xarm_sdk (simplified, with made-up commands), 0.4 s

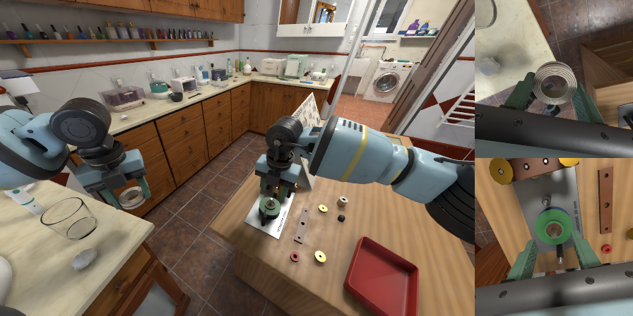R 550 -46 102, 0 0 -100, -35 -93 0, 52. L 429 317 162, 0 -1 -100, 63 -77 1, 56. Base. Head 9 37. Camera 212 13 488, 79 12 -60, 15 -99 0
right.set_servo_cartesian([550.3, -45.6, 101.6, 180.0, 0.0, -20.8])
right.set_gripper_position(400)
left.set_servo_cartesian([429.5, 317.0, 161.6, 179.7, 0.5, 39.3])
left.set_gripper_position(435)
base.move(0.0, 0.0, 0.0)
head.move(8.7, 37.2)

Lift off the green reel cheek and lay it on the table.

right.set_servo_cartesian([550.3, -46.0, 59.5, 179.9, 0.1, -20.8])
left.set_servo_cartesian([429.6, 316.7, 161.0, 179.7, 0.5, 39.3])
left.set_gripper_position(375)
base.move(-0.1, -0.2, 0.0)
